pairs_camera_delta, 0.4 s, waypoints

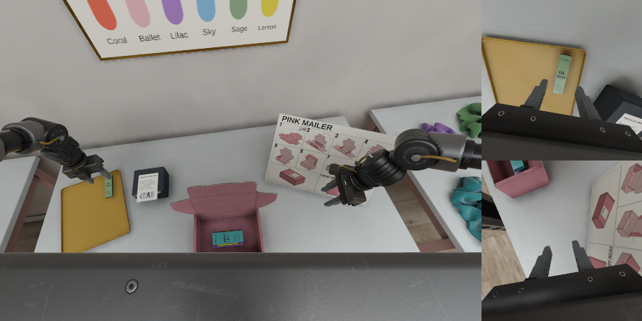R 288 119 695, -34 48 80, 0 -86 52, 40. L -559 71 828, 0 52 85, 95 -26 16, 54. Base. Head 0 59. Camera 829, 0 -52 -86

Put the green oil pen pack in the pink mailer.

R: position x=+0 y=+0 z=+0 | L: position x=+1 y=+32 z=+58 rotation rx=+0.1 ry=-0.6 rz=-0.7 grip=-8 | base forward=+0 left=+0 turn_left=+0.0
